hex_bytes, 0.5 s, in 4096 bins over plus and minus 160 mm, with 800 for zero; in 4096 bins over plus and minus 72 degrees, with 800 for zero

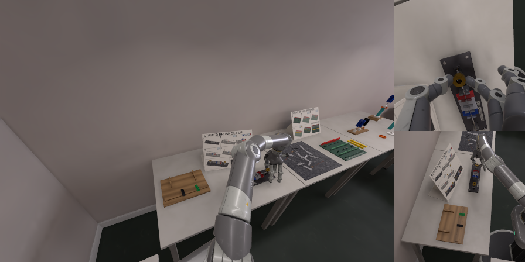R 537 780 665, 1 100 1, 2 1 -100, 25, tips 0 -26 176, 30 94 176, 0 22 177, -30 95 176. Camera 851, 0 55 84, 100 0 0

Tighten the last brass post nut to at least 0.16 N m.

7F67FB7FB7F77F6C93EF1800800800800800800800800800800800800
